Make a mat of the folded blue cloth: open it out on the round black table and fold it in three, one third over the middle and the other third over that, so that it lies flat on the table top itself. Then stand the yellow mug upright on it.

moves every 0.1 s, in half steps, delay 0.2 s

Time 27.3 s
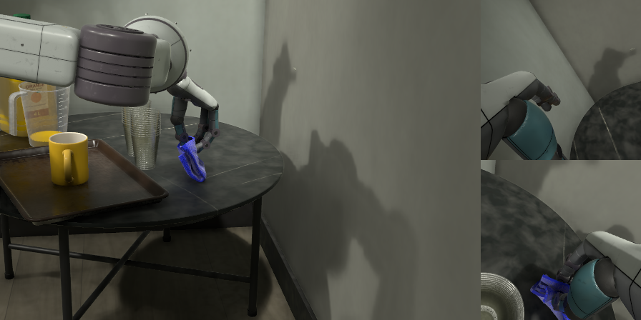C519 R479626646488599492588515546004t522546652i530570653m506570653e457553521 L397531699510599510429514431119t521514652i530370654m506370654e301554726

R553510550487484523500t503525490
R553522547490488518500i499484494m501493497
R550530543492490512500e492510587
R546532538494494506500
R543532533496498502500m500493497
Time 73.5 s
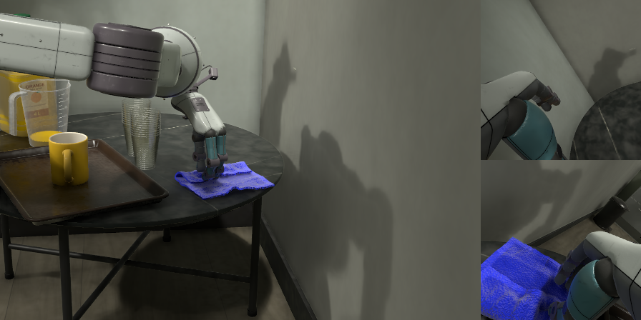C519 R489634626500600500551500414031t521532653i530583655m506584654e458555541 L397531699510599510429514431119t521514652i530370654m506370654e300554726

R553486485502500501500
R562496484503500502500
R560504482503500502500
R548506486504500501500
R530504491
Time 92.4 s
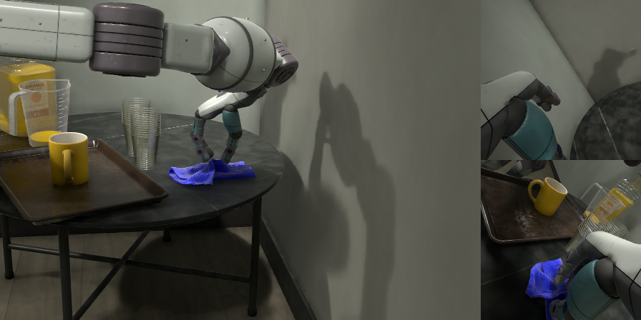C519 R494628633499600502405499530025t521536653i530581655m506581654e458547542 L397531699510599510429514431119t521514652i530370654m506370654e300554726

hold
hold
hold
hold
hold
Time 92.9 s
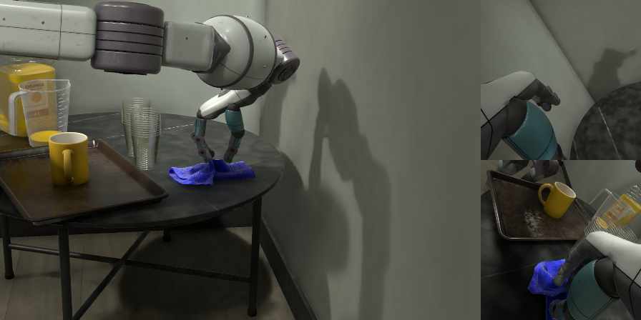C519 R495628633500600500403500523025t521536653i530581655m506581654e458547546 L397531699510599510429514431119t521514652i530370654m506370654e300554726

R502502497
hold
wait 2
R495506497501492510500
R490514493502484518500
R489526495503480521500
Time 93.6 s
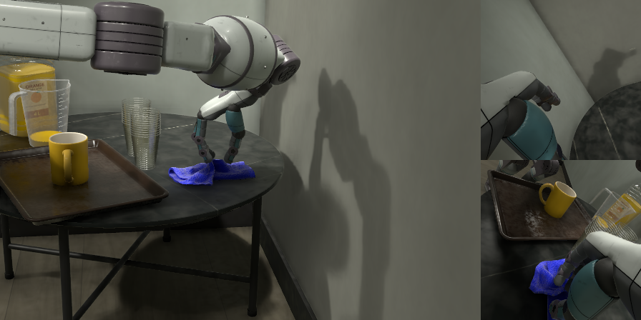C519 R495628632500600500403500523025t521536653i530581655m506581654e458548546 L397531699510599510429514431119t521514652i530370654m506370654e300554726

R492530494502482518500
R493532496502490511500
R497530498
R500524500e499506512
R502518501
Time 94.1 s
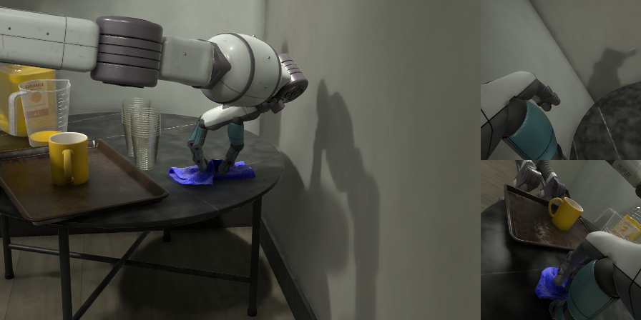C519 R492634631484599502402484509025t521536653i530581655m506581654e456556555 L397531699510599510429514431119t521514652i530370654m506370654e300554726

hold
hold
R500500500
Ri499500500m500500501
hold
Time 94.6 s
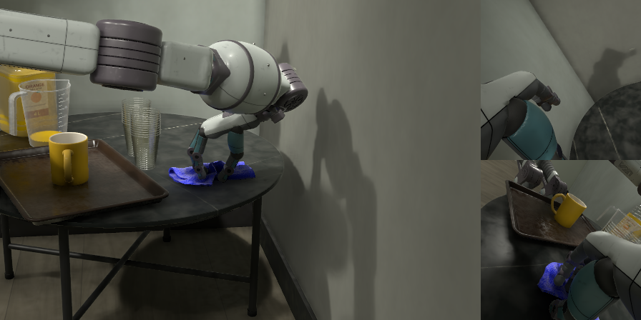C519 R492638631484599502402484509025t521536653i530581655m506581654e456557556 L397531699510599510429514431119t521514652i530370654m506370654e301554726

hold
hold
R499502502
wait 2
R500500500m499500500
hold
R500502500t500503501i500495500m500496500
R500504500499500497500t500504501i500493500m501494500
Rt500505500i500493500
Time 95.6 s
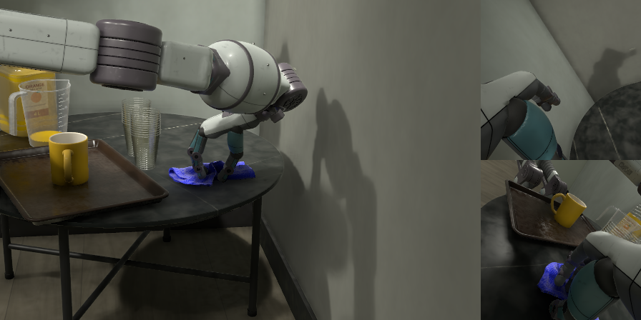C519 R492638631484599502402484509024t521536653i530580655m505580655e456557556 L397531699510599510429514431119t521514652i530370654m506370654e300554726

R500502500t500506500i500493500m500494500
R503504499499500502500t500506500i500493500m500495500
R503502499499500504500t500505500i500493500m500494500
Rt500506499i500492499m500494499
R503502499501500503500t500506500i500492499m500494500
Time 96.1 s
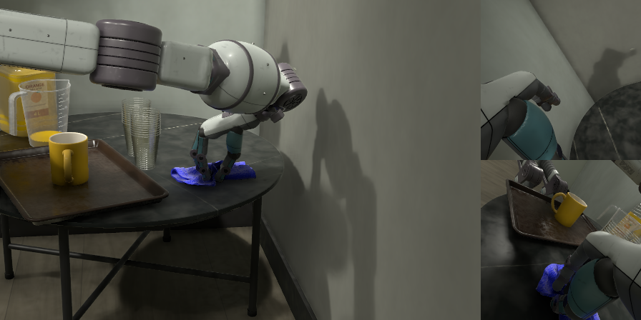C519 R492638631484599501402484509007t521544654i530570655m506572655e456557557 L397531699510599510429514431119t521514652i530370654m506370654e300554726

R503500499499500504500t500506500m500495500
R503500499499500504500t500507500m500495500
Rt501503499m500494500
Rt502516495i500489496m500496498
Rt503527490i499482493m501492495
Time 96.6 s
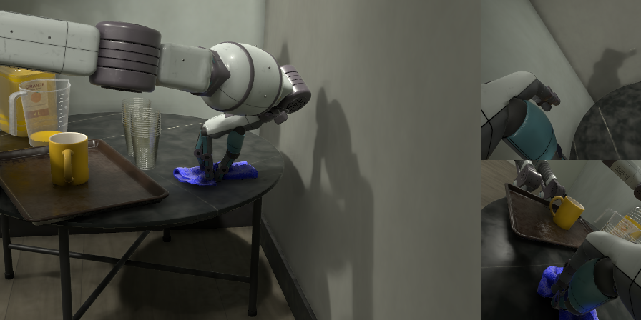C519 R492638631481598502402481509000t520546655i530565656m506565655e455558559 L397531699510599510429514431119t521514652i530370654m506370654e301554726

Rt504535486i498478490m501491494
R497498501500504500500
R495490504499512497500
R490480508497524493500
R485470512498536489500i497485493
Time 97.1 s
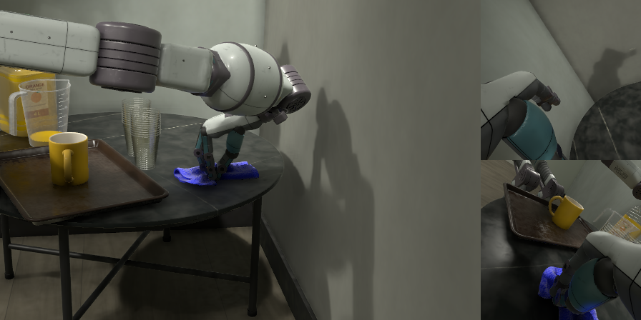C519 R492638631481598502402481511000t520550654i531557653m506565655e455558558 L397531699510599509429514431119t521514652i530370654m506370654e301554726

R483468510499536490500e511466419
R487472508500528493500
R491484506501518496500
hold
R500500500502502501500
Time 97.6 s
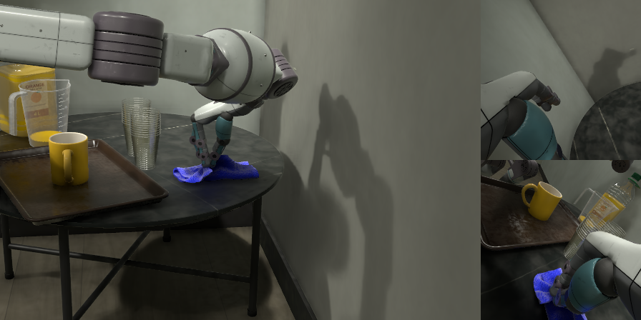C519 R489631634491600503408490537000t519550654i531558654m506565655e458551542 L397531699510599509429514431119t521514652i530370654m506370654e300554726

hold
hold
R494498506500514500500
R488496511500530500500
R479494517500548500500e499488437
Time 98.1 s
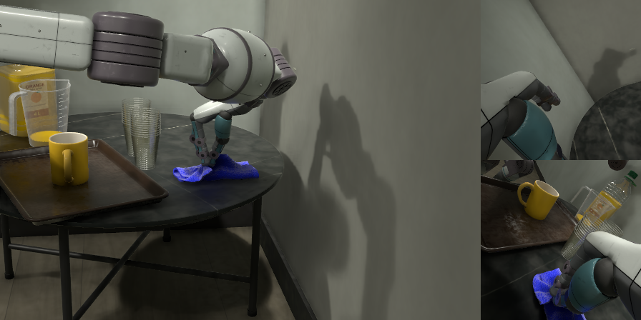C519 R488631634491599504409490540000t519550654i531558654m506565655e458551540 L397531699510599510429514431119t521514652i530370654m506370654e301554726

R473494523499560497500e498480424
R473498523501566498500e494482419
R476504522503568499500e493484428
R478510522503568499500e492480440
R479512520503564499500e494476455
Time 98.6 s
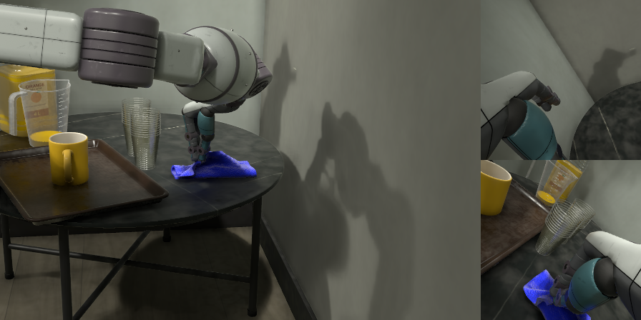C519 R483631639495600506440492580000t519550654i531558654m506565655e458547524 L397531699510599509429514431119t521514652i530370654m506370654e300554726

R482510517503552499500
R487506513503538499500
R493502507503522499500
R497500501
hold
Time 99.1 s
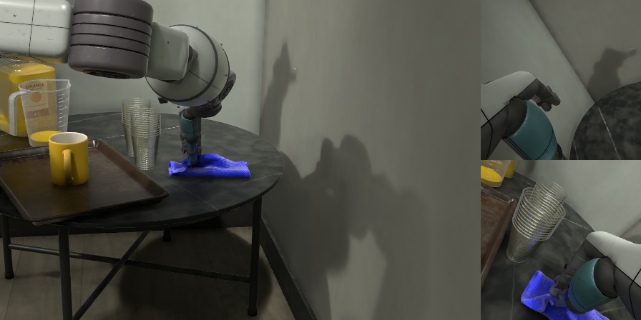C519 R478633644499600508483492598000t519550654i531558653m506566655e457541514 L397531699510599509429514431119t521514652i530370654m506370654e300554726

hold
R496486499496508499500
R492470497491518499500
R491460499488524499500
R492466497490522501500
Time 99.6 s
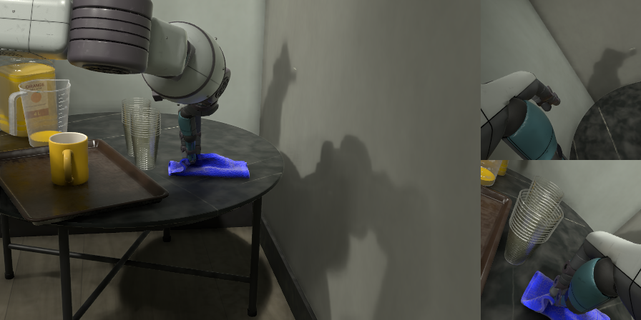C519 R478631644500600506489494599000t519550654i531558653m506566655e457539513 L397531699510599510429513431119t521514652i530370654m506370654e300554726

R497480498493514500500
R498494499
hold
hold
hold
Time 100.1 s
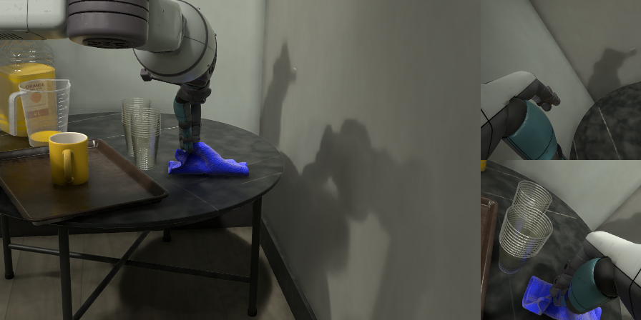C519 R476625643500600500503500600000t519550654i531558653m506566655e456530514 L397531699510599510429514431119t521514652i530370654m506370654e300554726

hold
R502506508502510504500e503512502
R505512518503522509500e503520509
R509524523503534514500e504516519
R509532526503542517500e505508525
R506530523504540512500e505502525
R504528515503530507500e503504517
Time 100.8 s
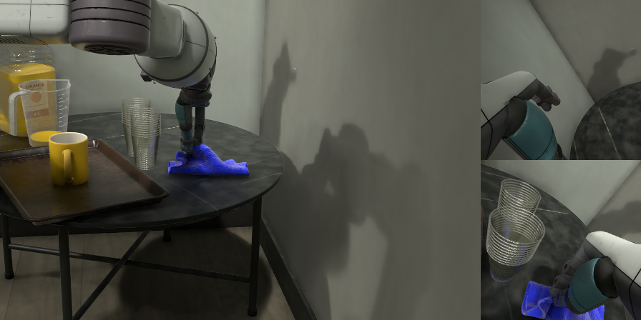C519 R477628646494600501518500598000t519550654i531558653m506566655e457533516 L397531699510599509429513431119t521514652i530370654m506370654e300554726

R502516508502516504500e502502508
R502504501e499498504
hold
hold
hold
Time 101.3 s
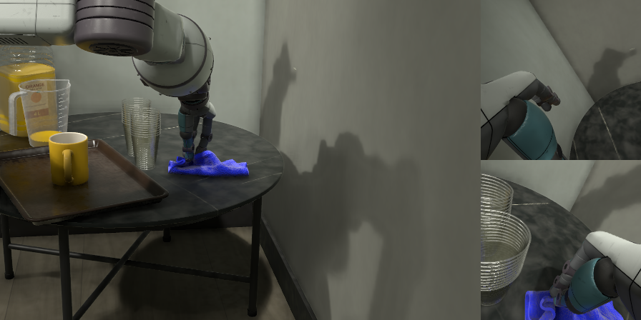C519 R478634650487599505539500592000t519551654i531558653m506566655e458533520 L397531699510599510429514431119t521514652i530370654m506370654e300554726

hold
Rt506528488i497486493m501490495
Rt504514494i498497498m500498497
R502500501t502493499i499514501m500510499
Rt502486500i498520501m500512499
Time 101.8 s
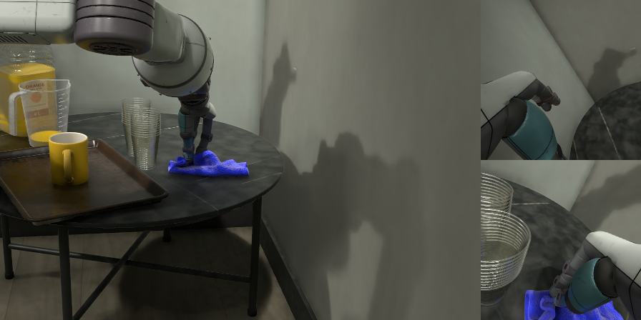C519 R478634650487599505539500592000t519551654i532557653m506566655e458533520 L397531699510599510429514431119t521514652i530370654m506370654e300554726

Rt502481501i499517501m500514500
Rt501487501i499513501
Rt500495500m500503500
hold
hold
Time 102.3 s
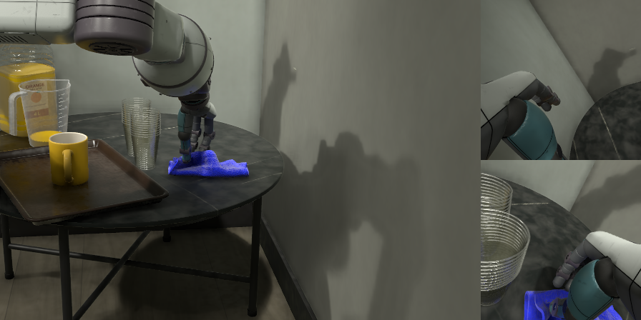C519 R478634650487599505539500592025t521535653i531578655m506581654e458533520 L397531699510599510429514431119t521514652i530370654m506370654e300554726

R501500503
R501498506
R501498506
R502498504
R502496504
R503490507
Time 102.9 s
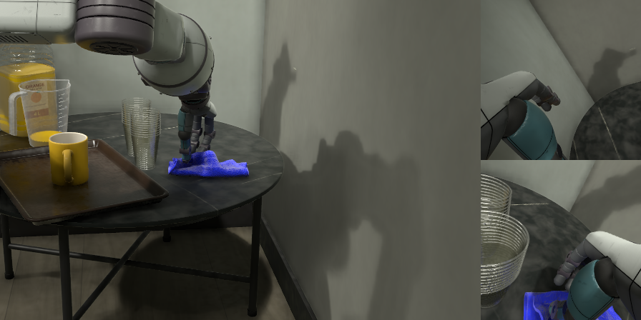C519 R478634651487599505539500592027t521534653i530581655m506581654e458533521 L397531699510599510429514431119t521514652i530370654m506370654e300554726

R503480507
R502472504499494497500
R499468502499484494500
R497470498497472491500
R496474492496460485500e499494494
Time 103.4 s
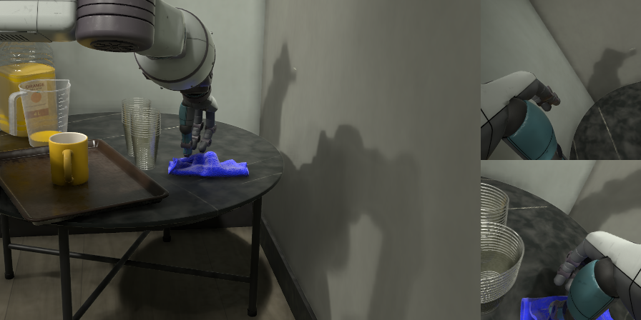C519 R479630652488599505538500593027t521534653i530581655m506581654e458532521 L397531699510599510429514431119t521514652i530370654m506370654e300554726

R494480491496458485500e499498494
R494486491498466489500e499502494
R496492495499478494500e499502497
R499496497499490497500e500502500
hold
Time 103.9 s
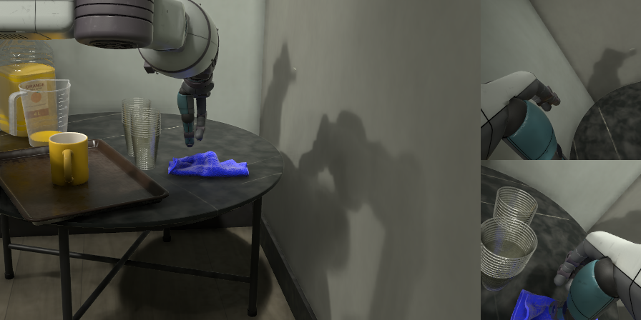C519 R478623650499600500506500600027t521534653i530581655m506581654e457531519 L397531699510599509429514431119t521514652i530370654m506370654e300554726

hold
R499500502
R498502499500498500500t500503500i500497500m500498501
R498504496500492500500t500505500i500495500m500496501
R497508491502482501500m500496500
R494514484504472501500t500501500i500498500m500499500
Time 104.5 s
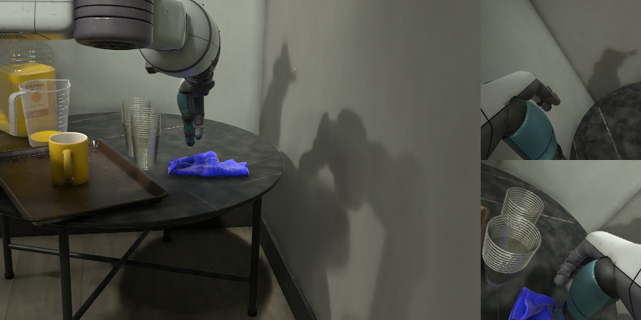C519 R478623650500600500501500600026t521535653i530580655m506581654e457532519 L397531699510599510429514431119t521514652i530370654m506370654e300554726

R495520479504468501500t501508498i499494498m500497499
R495520479504466501500t500501500i500499500m500498500
R493522481503468502500t500502499i500498499m500498499e500530500
R496526485503474502500t499496501i500502501m500500501e498524499
R496530492502482501500t499500500i500499500m500499500e499522504
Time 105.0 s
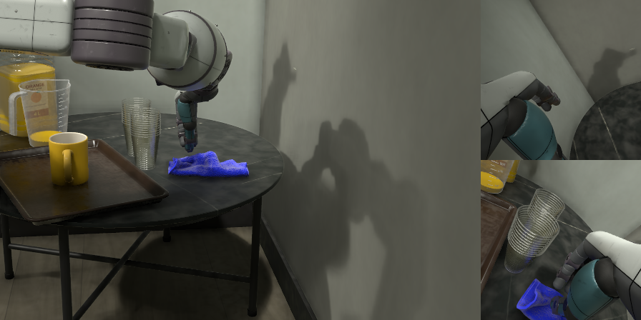C519 R476626646500600504476496597012t522542652i530573654m506576654e457540516 L397531699510599510429514431119t521514652i530370654m506370654e300554726

R499534497t500506499i500496499m500498499e500520507
R499534502500498500500t500500501i500501500m500500499e500516507
R502530501m500501501e499512504
R500524500m500501501e499512504
R499516502t500499500e499506502
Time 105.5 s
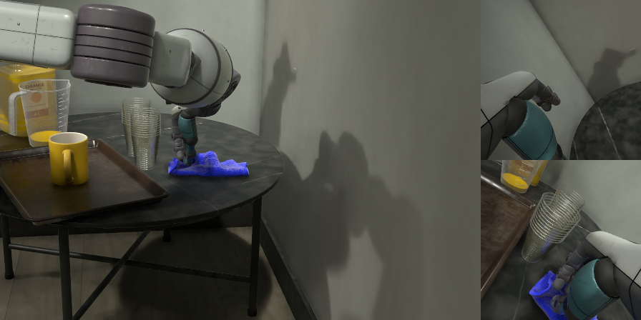C519 R475635644498600505463495593009t521544652i530572654m506574654e457546517 L397531699510599510429514431119t521514652i530370654m506370654e300554726

R499510502
hold
hold
Rm500501500
Rt501497500i500503500m500503500
R498504503502500501500t501492500i500508500m500508500
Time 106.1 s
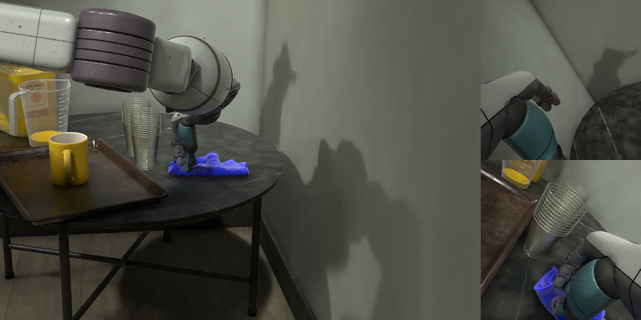C519 R475638644498600505463495593014t521541653i530575654m506575654e457547518 L397531699510599510429514431119t521514652i530370654m506370654e300553726

R498502506503500502500t501487500i500513500m500512500
R497502508t500486500i500513500m500513500
R497504505t500488500i500510500m500510500
R497504505i500506501m500506501
R498502506t500501500
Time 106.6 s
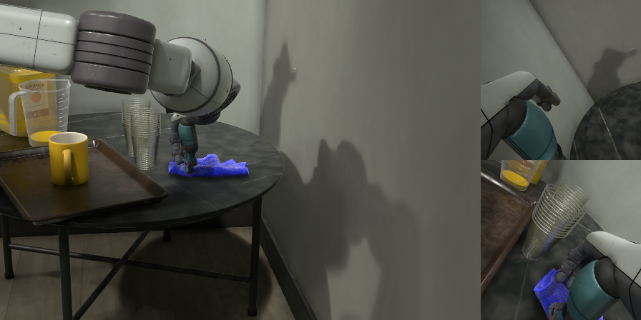C519 R475638645497600507463493592038t521529653i530588654m506588654e457548519 L397531699510599510429514431119t521514652i530370654m506370654e300553726

Rt501514498i500494499m500496499
R499502502t502525495i500486497m500491498
Rt502528493i500482496m500489498
hold
Rt501507498i500494499
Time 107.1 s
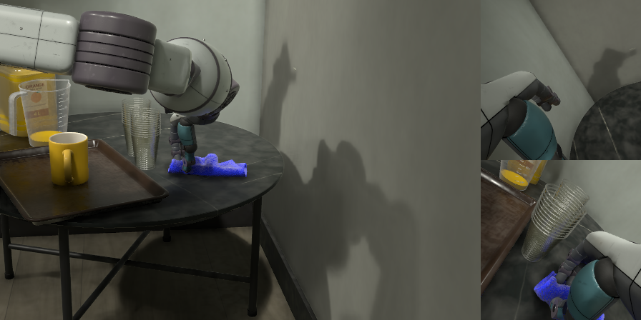C519 R474639646497600507463493592019t523544650i530581653m506585653e457548520 L397531699510599510429514431119t521514652i530370654m506370654e300553726

Rt500500501i500498500
Rt500498501i500499500m500499500
R500498500t499493503i500502501m500502501
Rt499484503i500508501m500506501
Rt499480503i500511502m500508502
Rt499484502i500510501
Rt499490501i500507501
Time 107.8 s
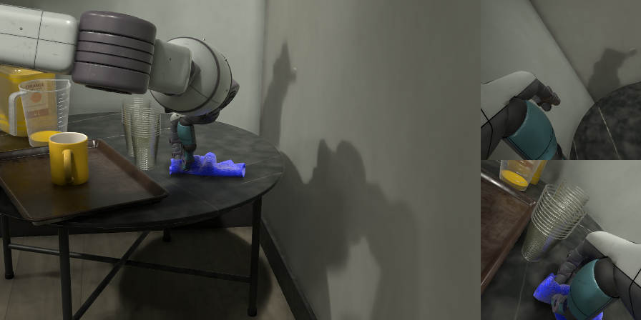C519 R474638646497600507463493593020t522542651i530581653m506583653e457548519 L397531699510599510429514431119t521514652i530370654m506370654e300553726

Ri500505501m500501500
Rt500496500
hold
R500500500i500501500
R500498500t500501500
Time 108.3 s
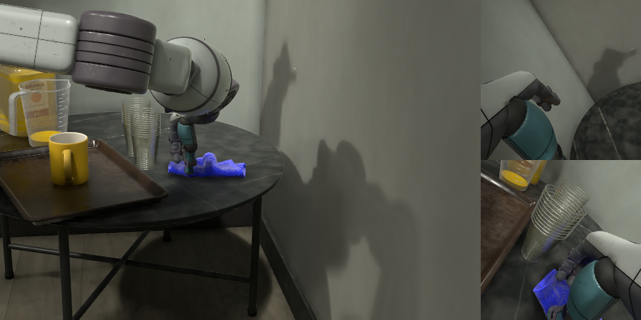C519 R474638646497600507463493593045t521526653i530592655m506589655e457548519 L397531699510599510429514431119t521514652i530370654m506370654e300553726

Rt500502500i500500499
R500498500i500499500
R500496500
R501494498i500498500
R501490498
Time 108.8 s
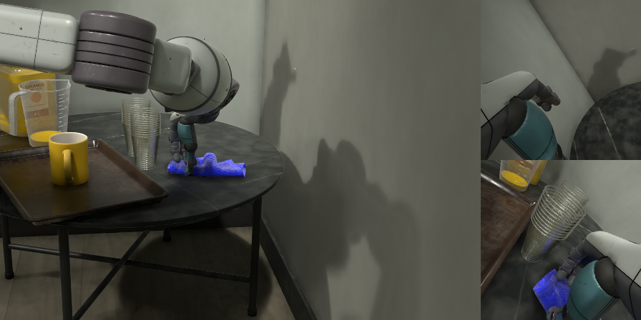C519 R474638646497600507463493593045t521526653i530592655m506590655e457548519 L397531699510599510429514431119t521514652i530370654m506370654e300553726

R500486500
R502476501500502500500
R503468499500506500500e502476494
R510468499497514501500
R517472500496524499500
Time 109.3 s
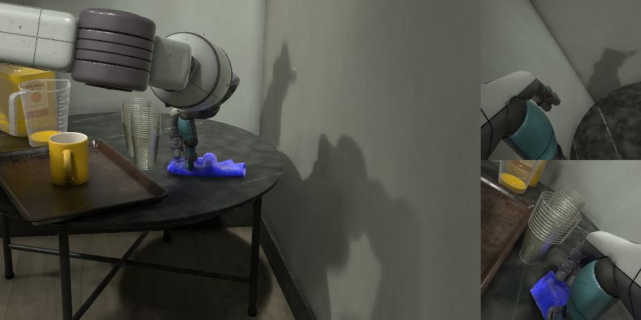C519 R475634646498600507463493593044t521526653i530590655m506589655e457547518 L397531699510599510429514431119t521514652i530370654m506370654e300553726

R519478501496528499500
R522478500494530498500
R523480501494532498500
R519480503496530499500
R514486500497522498500e499468504
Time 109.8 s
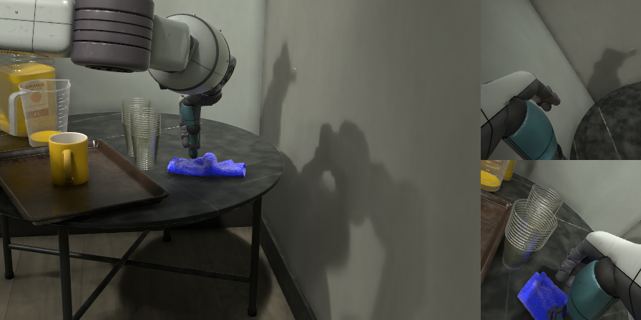C519 R479627646499600503484497599044t521526653i530590655m506589655e457538517 L397531699510599510429514431119t521514652i530370654m506370654e300554726

R510490499497514498500
R504494501
hold
hold
hold
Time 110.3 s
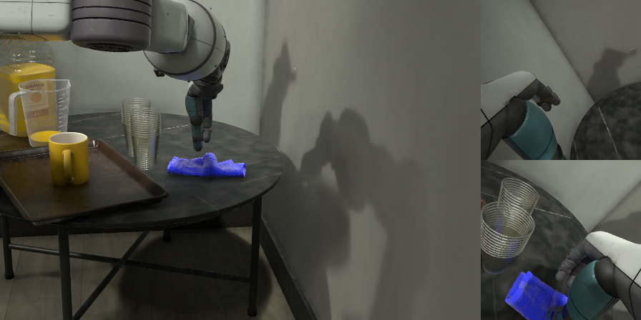C519 R483623646500600500502500600044t521526653i530590655m506589655e457532517 L397531699510599510429514431119t521514652i530370654m506370654e299553726

hold
R500500500500502500500m500501500
R503502499500508500500t500496500i500504500m500504500
R504502501500518500500t500495500i500505500m500505500
R507502500500532500500t500496500e498492492
